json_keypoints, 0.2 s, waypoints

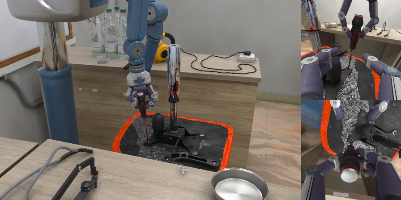R 417 -158 825, 9 6 -99, 87 47 10, 25, tips 0 -24 145, 12 18 146, -12 18 146. L 391 -70 791, 40 -91 -13, -91 -41 0, 50, tips 0 34 145, 12 -33 147, -12 -33 147. Camera 831 -1193 1364, -31 85 -42, 94 34 -2
{"right": {"points": [406.8, -164.6, 944.6, 397.6, -168.2, 823.0, 436.9, -146.9, 827.6], "thumb": [0.0, -24.2, 144.8], "index": [11.5, 18.0, 146.0], "middle": [-11.5, 17.8, 145.9]}, "left": {"points": [342.8, 39.0, 807.5, 359.4, -83.8, 791.4, 423.2, -55.4, 791.5], "thumb": [0.0, 34.1, 145.4], "index": [11.5, -32.9, 146.6], "middle": [-11.5, -32.9, 146.5]}}

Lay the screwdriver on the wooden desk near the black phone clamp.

{"right": {"points": [408.0, -164.8, 948.7, 403.6, -164.4, 827.8, 431.7, -151.3, 830.8], "thumb": [0.0, 0.4, 134.9], "index": [11.5, -0.4, 138.6], "middle": [-11.5, -1.0, 138.1]}, "left": {"points": [343.2, 38.7, 807.0, 359.4, -84.2, 791.2, 423.5, -55.8, 791.5], "thumb": [0.0, 34.4, 145.4], "index": [11.5, -33.2, 146.7], "middle": [-11.5, -33.3, 146.5]}}
